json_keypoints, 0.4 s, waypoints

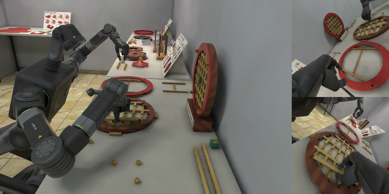R 457 -129 43, 0 5 -100, 1 100 5, 1, tips 15 34 124, 17 57 125, 7 45 63, -10 43 56, -22 42 51. L 399 474 154, 13 -11 -99, -76 63 -17, 15, tips 15 -26 124, 15 -69 125, 6 -43 74, -10 -40 66, -22 -39 59. Base. Camera 593 -975 547, -1 91 -42, 100 3 4
{"right": {"points": [456.8, -134.7, 163.3, 456.9, -139.3, 43.0, 457.0, -118.1, 44.0], "thumb": [15.5, 34.4, 123.9], "index": [16.5, 56.6, 125.0], "middle": [6.8, 44.7, 63.1], "ring": [-9.9, 42.6, 56.0], "little": [-21.8, 41.7, 50.7]}, "left": {"points": [383.1, 487.5, 272.3, 385.2, 485.4, 151.0, 412.1, 463.2, 157.0], "thumb": [15.3, -25.6, 124.5], "index": [15.1, -68.7, 125.3], "middle": [6.0, -43.2, 74.3], "ring": [-10.1, -40.4, 65.9], "little": [-21.7, -38.9, 59.5]}, "base": [0.0, 0.0, 0.000]}

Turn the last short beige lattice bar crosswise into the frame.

{"right": {"points": [457.3, -134.8, 162.4, 457.4, -138.8, 42.0, 457.5, -118.8, 43.0], "thumb": [17.8, 44.4, 120.9], "index": [17.2, 48.3, 122.0], "middle": [6.8, 44.2, 63.7], "ring": [-10.0, 42.8, 55.8], "little": [-21.3, 41.3, 51.0]}, "left": {"points": [383.0, 487.5, 272.3, 385.1, 485.4, 151.1, 412.0, 463.1, 157.1], "thumb": [15.3, -25.3, 124.5], "index": [14.9, -68.3, 125.2], "middle": [6.0, -43.4, 74.7], "ring": [-10.1, -40.4, 65.8], "little": [-21.0, -39.1, 58.6]}}
